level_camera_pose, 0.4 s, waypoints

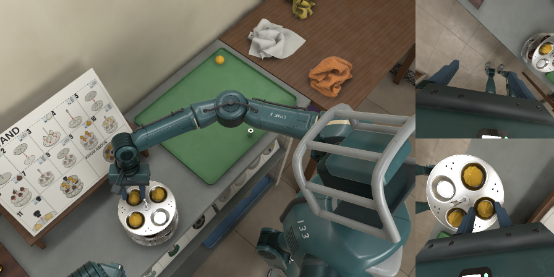R -229 1147 493, -1 97 -25, -100 -1 -1, 44. L -225 988 164, 0 100 0, 28 0 96, 110. Base. Camera 1292, -1 86 52, 100 1 0
R443787373499597475400499499044 L444747291500600500528500596110 B500500500

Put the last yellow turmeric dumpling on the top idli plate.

R444782380498597475400499502044
